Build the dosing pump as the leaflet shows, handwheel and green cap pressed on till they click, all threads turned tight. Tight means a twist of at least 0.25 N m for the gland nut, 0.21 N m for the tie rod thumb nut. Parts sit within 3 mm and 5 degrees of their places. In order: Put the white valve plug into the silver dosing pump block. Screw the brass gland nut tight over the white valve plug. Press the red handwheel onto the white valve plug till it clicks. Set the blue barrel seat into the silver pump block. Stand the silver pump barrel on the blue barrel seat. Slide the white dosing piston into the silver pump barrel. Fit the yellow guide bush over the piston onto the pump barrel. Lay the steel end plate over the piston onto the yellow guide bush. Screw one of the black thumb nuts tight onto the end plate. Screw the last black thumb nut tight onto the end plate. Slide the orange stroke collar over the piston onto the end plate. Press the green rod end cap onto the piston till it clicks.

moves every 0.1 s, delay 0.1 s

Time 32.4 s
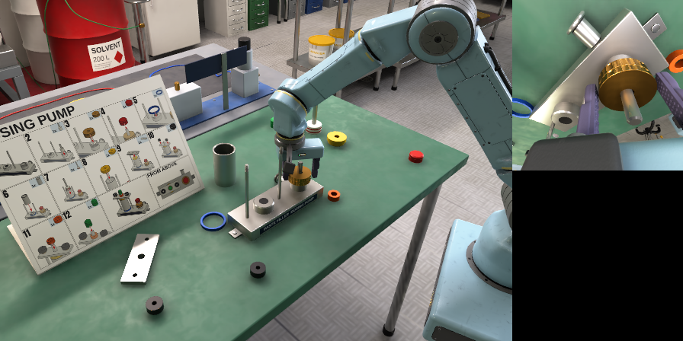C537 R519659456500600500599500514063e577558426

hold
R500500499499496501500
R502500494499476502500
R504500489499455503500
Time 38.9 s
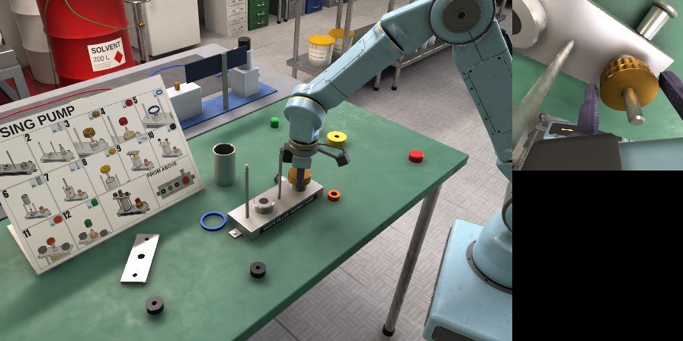C537 R527659450497600498501502600064e587554436

R513500507501445502500
R512500509501445501500
R510501511501444501500
R506501512501445500500
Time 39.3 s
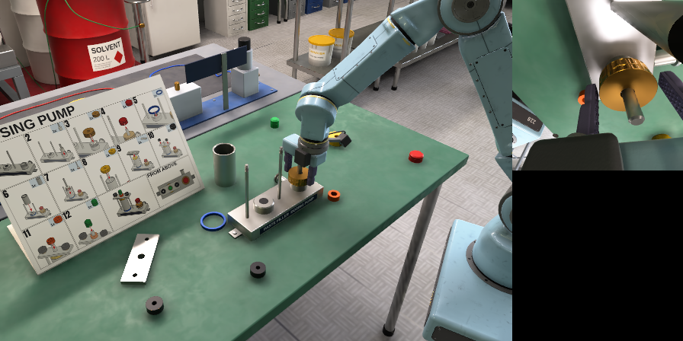C537 R532659452497600498425499567064e593553444

R504500514502446500500
R501500514502448500500
R499500514501446500500
R495500514500447500500
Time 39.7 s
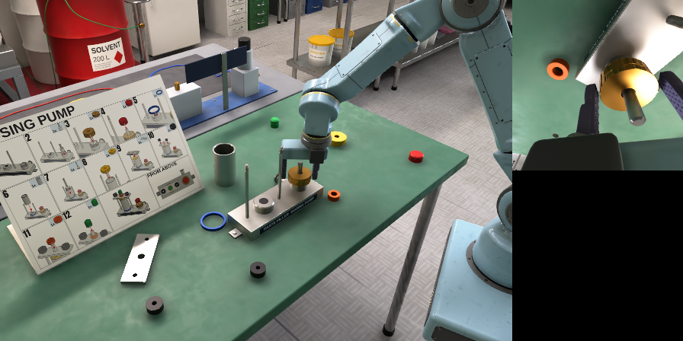C537 R534659458499600500400499491064e597556453

R493500512501450500493
R493500508501463500500
R496500502500483500481
R498500498
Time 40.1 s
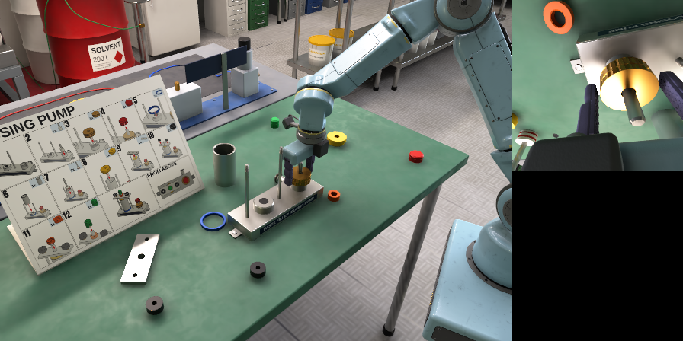C537 R532659463499600500431500428064e598560461

hold
hold
hold
hold
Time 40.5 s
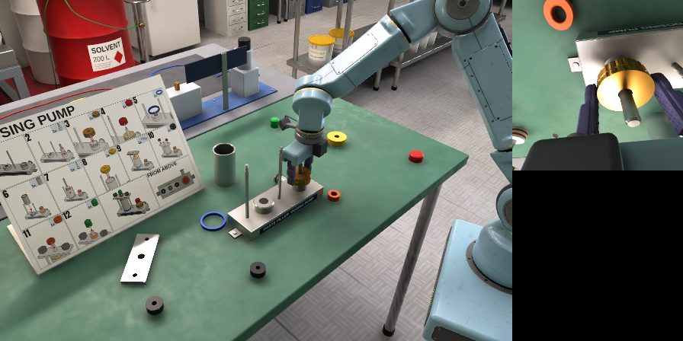C537 R531659463499600500433499426055e598560461

hold
R502500498500513500500
R504500494500534500500
R505500491500548500500
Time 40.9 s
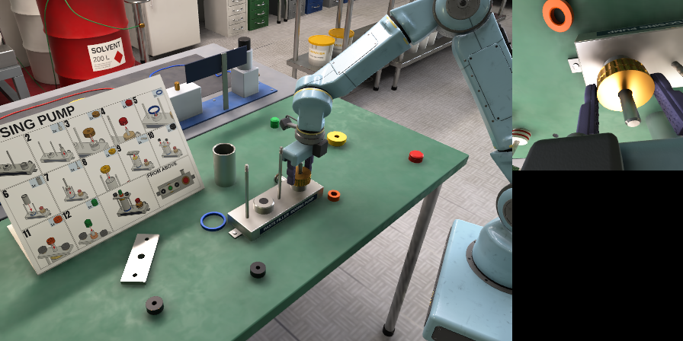C537 R532659462499600500428499431054e598560460

R503500489500551499500
R501500488500552499500
R499500488500552499500
R496500489500553499500
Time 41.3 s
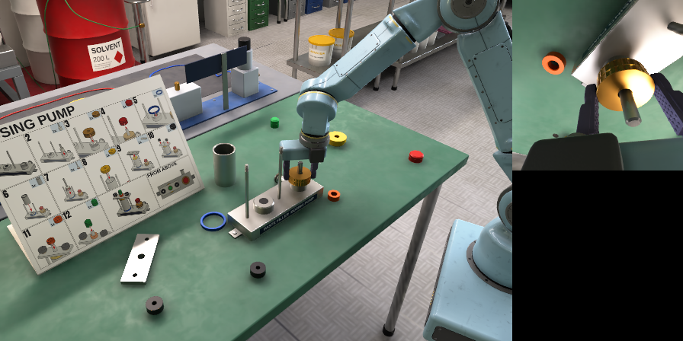C537 R534659458499600499400499499054e596556452

R494500489500553499500
R492500490500554499500
R490500492500555499500e487500484
R488500494500556499500
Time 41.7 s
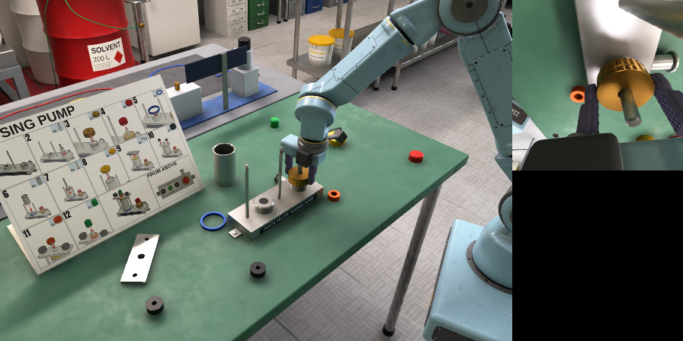C537 R532659453499600500430499571054e592553442

R487500497499556499500
R487500499499556500500
R487500502499556500500
R488501505499556500500
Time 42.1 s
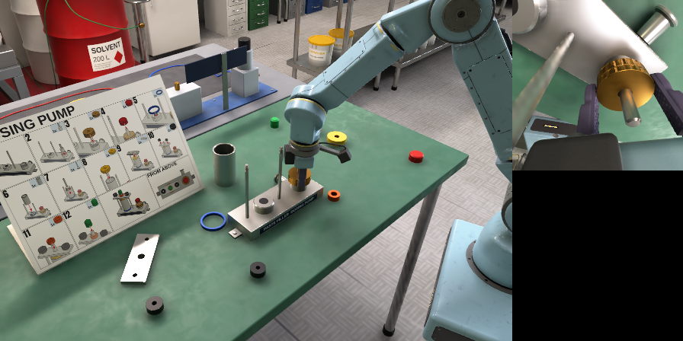C537 R526660450499600501507499600054e586554435

R489501507499556500500
R491501509499557500500
R493501511499557500500
R496501511499552500500
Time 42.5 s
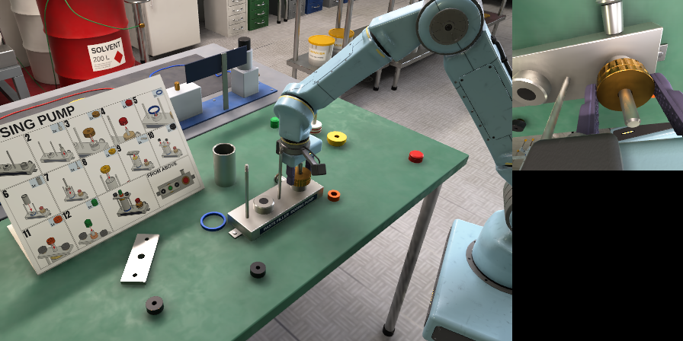C537 R521660453499600501580500560054e580556430

R498501507499532500500
hold
R500501500500502500500
hold
